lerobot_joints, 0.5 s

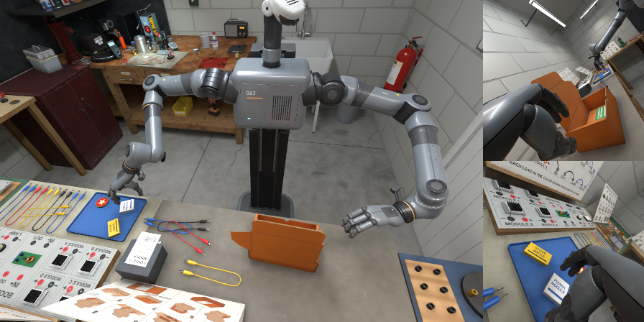R joints -33 79 6 121 31 -72 95, 410 -543 87, -1 1 -100, 46 -89 -1, 72, tips 17 3 124, 28 91 125, 6 91 124, -13 40 67. L joints 6 81 -15 97 155 -60 -90, 488 293 146, 18 -57 -81, -25 76 -59, 35, tips 17 -21 123, 26 -72 124, 6 -73 124, -15 -73 121. Torso joints 723. Base. Camera 907 23 831, -70 -13 -70, -14 99 -4
{"right_j1.pos": -33.0, "right_j2.pos": 78.7, "right_j3.pos": 5.7, "right_j4.pos": 120.8, "right_j5.pos": 31.4, "right_j6.pos": -71.6, "right_j7.pos": 95.5, "right_grip.pos": 75, "right_thumb_x.pos": 16.8, "right_thumb_y.pos": 2.6, "right_thumb_z.pos": 123.8, "right_index_x.pos": 27.6, "right_index_y.pos": 90.8, "right_index_z.pos": 124.8, "right_middle_x.pos": 5.6, "right_middle_y.pos": 91.2, "right_middle_z.pos": 124.4, "right_ring_x.pos": -13.1, "right_ring_y.pos": 40.3, "right_ring_z.pos": 66.8, "left_j1.pos": 5.6, "left_j2.pos": 80.9, "left_j3.pos": -15.3, "left_j4.pos": 97.1, "left_j5.pos": 155.4, "left_j6.pos": -59.9, "left_j7.pos": -89.8, "left_grip.pos": 37, "left_thumb_x.pos": 17.1, "left_thumb_y.pos": -20.8, "left_thumb_z.pos": 123.0, "left_index_x.pos": 25.8, "left_index_y.pos": -72.2, "left_index_z.pos": 124.4, "left_middle_x.pos": 5.6, "left_middle_y.pos": -72.9, "left_middle_z.pos": 124.4, "left_ring_x.pos": -14.9, "left_ring_y.pos": -73.1, "left_ring_z.pos": 121.2, "t1.pos": 723.1, "forward.pos": 0.0, "left.pos": 0.0, "turn_left.pos": 0.0}

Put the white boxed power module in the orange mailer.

{"right_j1.pos": -30.6, "right_j2.pos": 77.2, "right_j3.pos": 2.8, "right_j4.pos": 113.5, "right_j5.pos": 30.6, "right_j6.pos": -68.4, "right_j7.pos": 94.9, "right_grip.pos": 75, "right_thumb_x.pos": 17.0, "right_thumb_y.pos": 3.1, "right_thumb_z.pos": 123.8, "right_index_x.pos": 27.5, "right_index_y.pos": 91.0, "right_index_z.pos": 124.8, "right_middle_x.pos": 5.6, "right_middle_y.pos": 90.6, "right_middle_z.pos": 124.4, "right_ring_x.pos": -13.2, "right_ring_y.pos": 40.6, "right_ring_z.pos": 66.4, "left_j1.pos": 5.5, "left_j2.pos": 80.9, "left_j3.pos": -15.2, "left_j4.pos": 97.0, "left_j5.pos": 155.4, "left_j6.pos": -60.0, "left_j7.pos": -89.9, "left_grip.pos": 37, "left_thumb_x.pos": 17.1, "left_thumb_y.pos": -20.6, "left_thumb_z.pos": 123.0, "left_index_x.pos": 25.8, "left_index_y.pos": -71.8, "left_index_z.pos": 124.4, "left_middle_x.pos": 5.6, "left_middle_y.pos": -73.0, "left_middle_z.pos": 124.5, "left_ring_x.pos": -15.3, "left_ring_y.pos": -73.8, "left_ring_z.pos": 121.2, "t1.pos": 723.1, "forward.pos": 0.0, "left.pos": 0.0, "turn_left.pos": 0.0}
